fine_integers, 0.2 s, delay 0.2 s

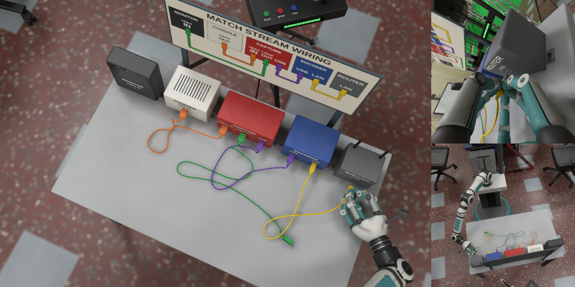R 798 -202 55, 69 70 -18, -44 20 -88, 11, tips 0 -13 143, 10 -4 141, 6 9 141, -6 15 143, -13 -8 143. Base. Camera 383 51 1403, 27 13 -95, 43 -90 0
79753,-20248,5481,-14260,10265,-2236,1069,0,-1310,14268,981,-377,14122,633,875,14125,-621,1490,14342,-1295,-850,14311,0,0,0

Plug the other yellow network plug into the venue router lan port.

79967,-20129,5490,-14366,10172,-2238,0,0,-1151,14182,729,-215,13903,462,554,13906,-467,605,13939,-678,-197,13916,-1,2,0
